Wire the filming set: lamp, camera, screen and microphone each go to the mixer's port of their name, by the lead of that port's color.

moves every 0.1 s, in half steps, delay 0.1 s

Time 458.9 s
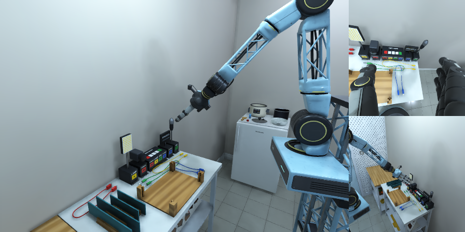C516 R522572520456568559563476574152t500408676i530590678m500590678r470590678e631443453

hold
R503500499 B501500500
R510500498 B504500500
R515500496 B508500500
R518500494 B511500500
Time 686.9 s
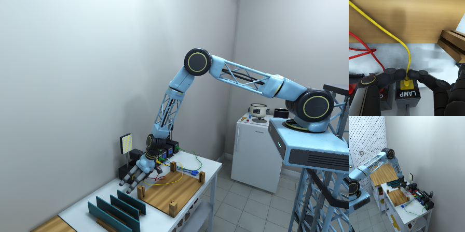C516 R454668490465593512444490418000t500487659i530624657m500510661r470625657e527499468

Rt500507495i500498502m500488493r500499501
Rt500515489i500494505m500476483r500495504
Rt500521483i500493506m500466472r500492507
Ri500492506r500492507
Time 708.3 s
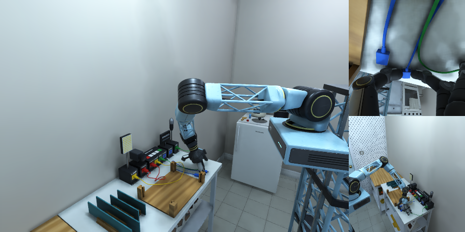C516 R552674525541591502509494599016t500479658i530625657m500518660r470619662e519533438

R502504501t500521488i500493506m500467477r500495504
R503506499i500492506r500495504
Rt500521488r500494504
Ri500492506r500495504
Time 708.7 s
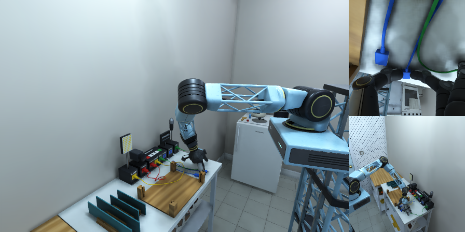C516 R552674525541591503509493599014t500480657i530622659m500517659r470613667e519533437

Rm500467477
Rt500521487i500492506r500495503
R503508499
hold
R503506499r500497502
Rr500496502
hold
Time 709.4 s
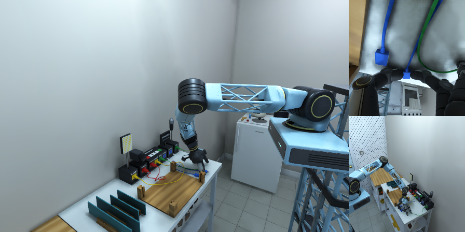C516 R552674525541591503509493599014t500480657i530621659m500517659r470602674e519533437

hold
Rr500498501
Ri500492506r500497501
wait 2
R502498501498500499500r500497501
R503494499
R503484499496500500500i500492506r500497501
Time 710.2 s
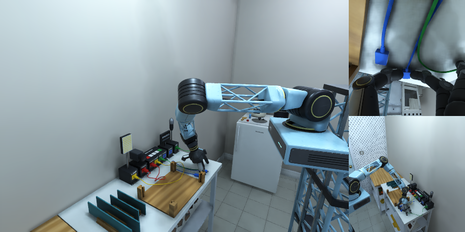C516 R552673525541591504509492599014t500480657i530618662m500517659r470596676e519533436

R502474501i500492505
R501460503t500520488i500492505m500468479r500498501
R500450500500498500500t500517490i500492505m500472483r500496502e505466489
R498436499500494500500t500514493i500492505m500477487r500492503e508454477
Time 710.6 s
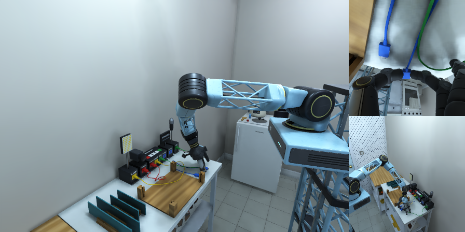C516 R552666525540592502508494599014t500480657i530608668m500517659r470594677e520526436

R497430497497490501500t500510495i500492505m500482491r500494502e509450478
R496422494497484501500t500511494i500492504m500481490r500499500
R494418493497476501500i500493504r500503499
R495414491498472504500t500512494i500494503m500479489r500505499
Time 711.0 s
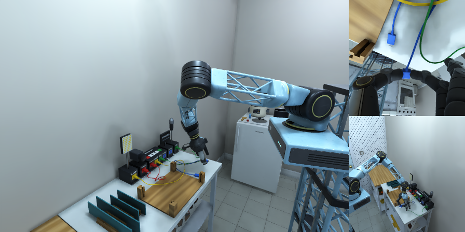C516 R551650524538592506496495600014t500480657i530599674m500517660r470589678e523512430

R495412491498470504500t500515492i500495503m500476486r500504499e529420462
R493412491497470501500t500517490m500473483e532426457
R491412490497470501500t500519489m500471480r500501499e534428460
R492412492498470499500t500521488m500468478
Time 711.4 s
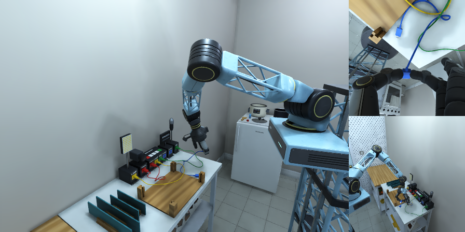C516 R550631522534593512475497597014t500480657i530594676m500517660r470593677e530494423

R493414495500472500500t500521487m500467476
R491416496500472500500
R491418496500470500500m500466476e544438464
R491418496499470497500
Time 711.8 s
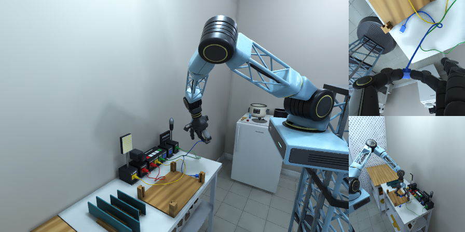C516 R548613521530594519454497589014t500480657i530594677m500517660r470594676e539479416

R489418495499470497500
R491424496501472498500
R494434498501476498500e540460472
R494452498501484498500e527478477
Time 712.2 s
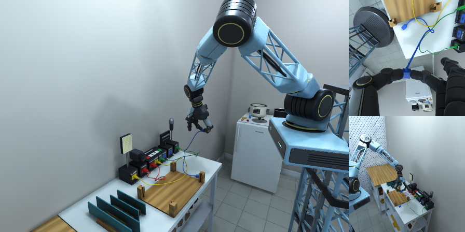C516 R546598520527593524439497579014t500480657i530594677m500517660r470594676e547469411

R494470499501490498500e517486486
R497488501e507494494
hold
hold
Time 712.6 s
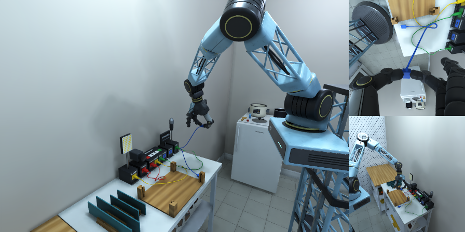C516 R545593520526593526434497575014t500480657i530594677m500517660r470594676e552465408

R500500500t500518489i500499501m500470480r500499501
Rt500515491i500493502m500474484r500494503
Rt500512493i500493503m500479488r500492503
Rt500510495i500497501m500483491r500496501
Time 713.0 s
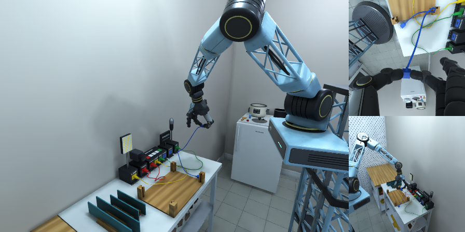C516 R545593520526593526434498575014t500480658i530589678m500517660r470589679e552465408

Ri500502499r500502499
Ri500504498r500505498
hold
Ri500503499r500503499
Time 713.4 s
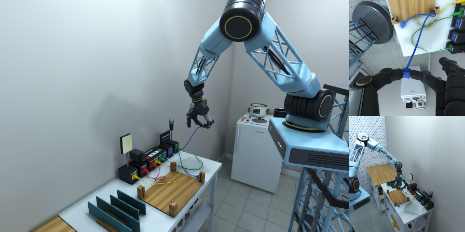C516 R545593520526593526434498575014t500480658i530591677m500517660r470591678e552465408

hold
hold
hold
hold
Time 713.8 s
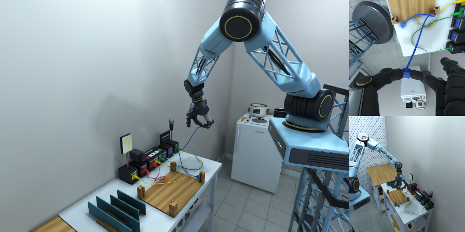C516 R545593520526593526434498575014t500480658i530593677m500517660r470593677e552465408

hold
hold
hold
R498470504500494500500
R497440507500486500500
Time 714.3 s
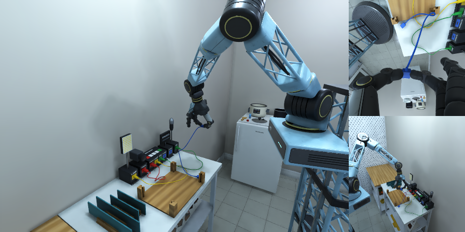C516 R545592520526593526434498575014t500480658i530593677m500517660r470593677e553464408

R498416510499482502500
R499410513499480502500t500511494i500501500m500481490r500501499e553448492
R496406514500480500500t500514492m500478487
R496408514501480498500t500516491m500475485
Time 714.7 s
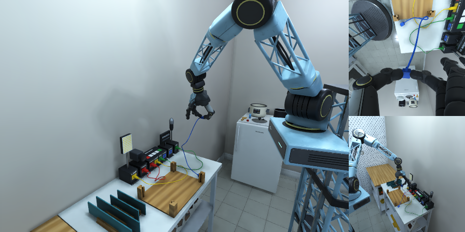C516 R545575522521593529424497565014t500480658i530594677m500517660r470594677e564452407

R498412510501480498500t500518489m500472481
R500420511500480500500t500520488m500469479e554460495
R499426508500480500500t500521486m500466476
R498430504503478499500
